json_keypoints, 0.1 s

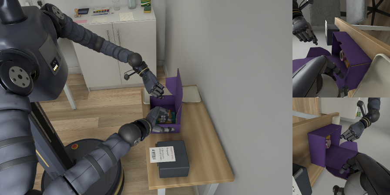R 543 -186 140, 86 7 -50, -8 100 0, 20, tips 15 23 124, 15 71 125, 6 44 74, -10 40 66, -21 39 60. L 547 62 72, 72 -6 -69, 8 100 0, 9, tips 15 -29 123, 16 -62 124, 6 -43 73, -10 -41 65, -21 -39 59. Base. Camera 432 -678 755, 3 73 -68, 100 -8 -4
{"right": {"points": [439.2, -194.5, 200.5, 544.4, -205.6, 140.5, 541.1, -166.1, 140.5], "thumb": [14.8, 22.9, 124.0], "index": [15.3, 71.4, 125.2], "middle": [6.3, 43.6, 74.2], "ring": [-9.6, 39.8, 66.1], "little": [-21.4, 39.3, 59.6]}, "left": {"points": [461.1, 69.2, 154.8, 548.6, 76.5, 71.8, 546.2, 47.5, 71.8], "thumb": [15.3, -28.6, 123.4], "index": [15.8, -62.3, 124.4], "middle": [6.2, -43.2, 72.7], "ring": [-9.7, -40.6, 65.0], "little": [-21.4, -39.0, 58.7]}, "base": [0.0, 0.0, 0.000]}

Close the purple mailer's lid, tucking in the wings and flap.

{"right": {"points": [439.1, -194.2, 200.6, 544.3, -205.4, 140.6, 541.0, -165.7, 140.6], "thumb": [14.9, 23.4, 123.8], "index": [15.0, 71.4, 125.3], "middle": [6.2, 43.6, 73.8], "ring": [-9.7, 39.9, 65.8], "little": [-21.1, 39.4, 59.1]}, "left": {"points": [468.3, 67.9, 144.7, 554.9, 76.6, 60.6, 552.3, 45.6, 60.5], "thumb": [15.1, -27.7, 124.6], "index": [15.4, -66.4, 125.8], "middle": [6.0, -43.1, 74.1], "ring": [-9.7, -40.6, 66.4], "little": [-21.3, -38.8, 60.1]}, "base": [-0.2, 0.0, 0.000]}
